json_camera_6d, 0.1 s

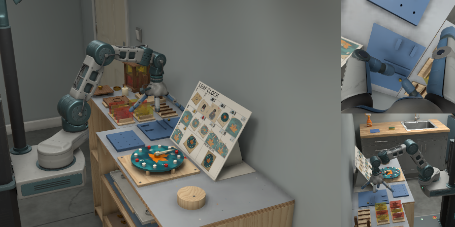R -65 -5 2130, 0 93 36, -6 -36 93, 28, tips 0 -22 127, 124 0 138, 0 25 128, -123 0 138. Base. Camera 871, 0 -93 -38
{"arm": {"position": [-0.065, -0.005, 2.130], "rotation": [-0.998, 0.021, -0.057, -0.060, -0.364, 0.930], "gripper": 0.028, "thumb": [0.000, -0.022, 0.127], "index": [0.124, 0.000, 0.138], "middle": [0.000, 0.025, 0.128], "ring": [-0.123, 0.000, 0.138]}, "base": [0.000, 0.000, 0.000]}

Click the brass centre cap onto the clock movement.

{"arm": {"position": [-0.033, -0.018, 2.172], "rotation": [-0.998, 0.024, -0.051, -0.056, -0.372, 0.927], "gripper": 0.026, "thumb": [0.000, -0.020, 0.126], "index": [0.122, 0.000, 0.140], "middle": [0.000, 0.022, 0.126], "ring": [-0.120, 0.000, 0.141]}, "base": [0.000, 0.000, 0.000]}
